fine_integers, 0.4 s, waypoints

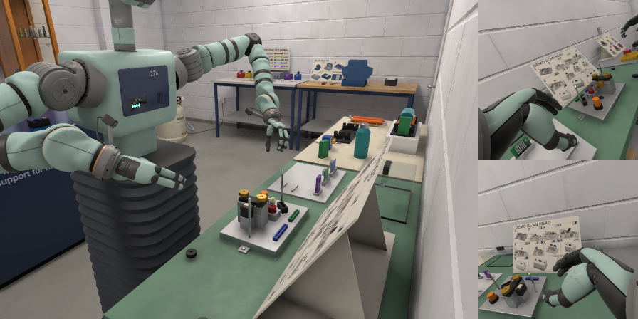R 389 -233 212, 14 81 -57, 98 -17 0, 35, tips 13 15 104, 20 63 105, 6 63 105. L 397 240 140, 8 -49 -87, -88 37 -29, 48, tips 12 -9 105, 18 -69 105, 4 -70 105. Base. Camera 803 -643 469, -49 80 -36, 85 52 -2
38907,-23333,21175,-18074,-15121,-9378,3542,1260,1502,10447,1975,6301,10516,553,6306,10508,39702,24049,13954,15044,-24271,7055,4779,1247,-917,10457,1779,-6943,10534,357,-6968,10525,0,0,0

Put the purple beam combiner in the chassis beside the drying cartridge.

38937,-23342,21146,-18066,-15109,-9377,3557,1281,1482,10448,1967,6360,10525,555,6300,10512,44069,24086,13619,10984,-28694,5271,4810,1261,-911,10456,1775,-6984,10534,362,-6974,10520,-6,2,0
